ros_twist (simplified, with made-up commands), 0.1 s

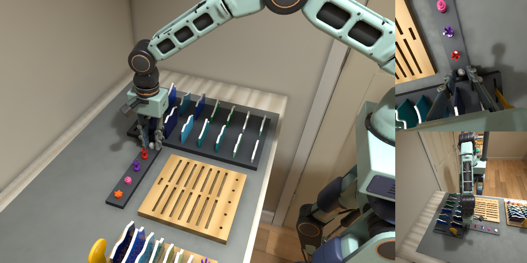R 650 92 46, 0 -1 -100, 100 1 0, 30. Base. Camera 308 710 688, 23 -72 -65, -94 -34 4

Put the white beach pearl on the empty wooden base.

twist: {linear: {x: 0.000, y: 0.000, z: 0.000}, angular: {x: 0.00, y: 0.00, z: 0.00}}
gripper: {position: 0.000}
cmd_vel: {linear: {x: 0.000, y: 0.000}, angular: {z: 0.00}}
